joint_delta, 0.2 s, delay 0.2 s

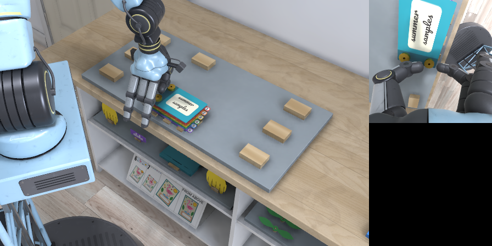R joints -84 41 -59 143 72 33 102, 400 206 71, 4 -3 -100, -73 -68 -1, 28, tips 0 -28 158, 30 112 167, 0 24 161, -30 112 167. Torso joints 511. Camera 183 -741 973, 21 66 -72, 95 -31 0

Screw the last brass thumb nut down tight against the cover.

R495479493499461494532499t500501500i500512491m500500500r500512490
